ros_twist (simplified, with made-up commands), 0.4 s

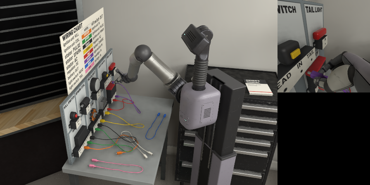R 291 -593 237, 61 -45 -65, -59 -81 0, 2, tips 13 29 104, 14 49 105, 6 38 53, -8 36 47. Base. Camera 836 1043 1122, -35 -80 -49, -91 40 -1

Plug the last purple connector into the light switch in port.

twist: {linear: {x: 0.000, y: -0.002, z: -0.002}, angular: {x: 0.00, y: 0.00, z: 0.00}}
gripper: {position: 0.000}
thumb: {thumb_x: -0.001, thumb_y: -0.027, thumb_z: 0.012}
index: {index_x: -0.005, index_y: 0.026, index_z: 0.015}
middle: {middle_x: 0.000, middle_y: 0.000, middle_z: 0.000}
ring: {ring_x: 0.000, ring_y: 0.000, ring_z: 0.000}
cmd_vel: {linear: {x: 0.000, y: 0.000}, angular: {z: 0.000}}
